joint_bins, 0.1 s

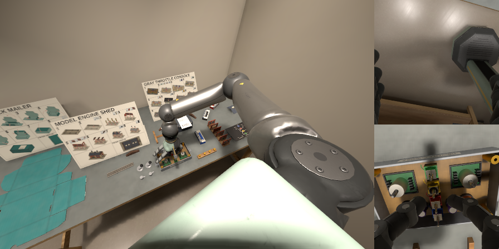R joints 82 39 -107 107 -70 -13 79, 458 -178 77, 1 2 -100, 22 98 2, 25, tips 0 -22 145, 23 99 133, 0 20 147, -23 103 129. L joints 12 146 -26 128 -48 37 -146, 317 483 384, 0 0 -100, 0 -100 0, 126, tips 0 76 145, 23 -74 147, 0 -74 147, -23 -74 147. Torso joints 867. Base. Head -34 49. Camera 118 -44 741, 54 -37 -75, -57 -82 0

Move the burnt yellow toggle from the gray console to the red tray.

127 128 128 127 129 128 127 51 128 128 128 128 128 127 128 128 128 128 128 128 128 128 128 128 128 128 128 255 128 128 128 128 128 128 128 128 128 128 128 128 128 128 128 128 128 128
